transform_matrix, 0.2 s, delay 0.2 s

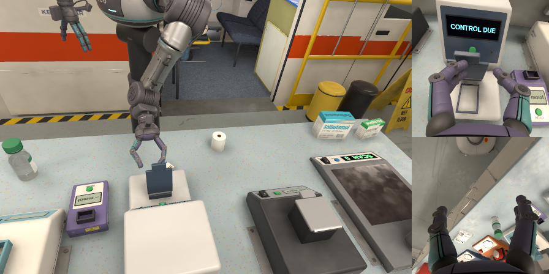R 273 30 270, 0 0 -100, -1 100 0, 83, tips 0 -50 96, 8 49 97, -8 49 97. L 397 411 139, 61 64 -47, 73 -68 1, 32, tips 0 22 96, 8 -21 97, -8 -21 97. Camera 683 701 580, -66 -36 -66, -54 83 9
right matrix: -1.000 -0.008 0.001 0.273 -0.008 1.000 0.000 0.030 -0.001 0.000 -1.000 0.270; gripper: 0.083; thumb: 0.000 -0.050 0.096; index: 0.008 0.049 0.097; middle: -0.008 0.049 0.097
left matrix: 0.316 0.731 0.605 0.397 0.348 -0.682 0.643 0.411 0.883 0.008 -0.470 0.139; gripper: 0.032; thumb: 0.000 0.022 0.096; index: 0.008 -0.021 0.097; middle: -0.008 -0.021 0.097

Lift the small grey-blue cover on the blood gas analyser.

right matrix: -1.000 -0.008 0.002 0.273 -0.008 1.000 0.000 0.030 -0.002 0.000 -1.000 0.270
left matrix: 0.321 0.766 0.557 0.385 0.378 -0.643 0.666 0.404 0.868 -0.004 -0.496 0.134; gripper: 0.035; thumb: 0.000 0.024 0.096; index: 0.008 -0.024 0.097; middle: -0.008 -0.024 0.097
